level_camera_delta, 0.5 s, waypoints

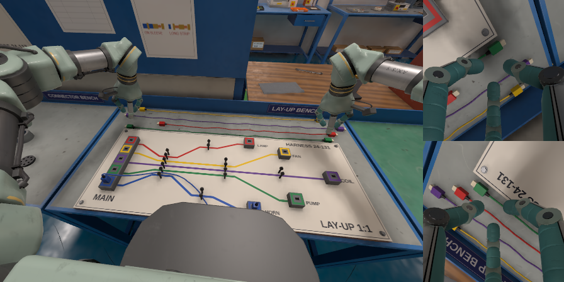R 441 414 437, 30 95 -3, -95 30 0, 29, tips 0 -22 147, 20 11 147, -20 11 146. L -340 420 530, -33 94 3, -94 -33 9, 29, tips 0 22 146, 20 -11 146, -19 -11 147. Base. Camera 1340, 0 75 66, 100 0 0

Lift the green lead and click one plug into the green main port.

R521507516503510497499i501500500m500500500 L500500500500500500499t500500500i500500500m500500500 B500500500
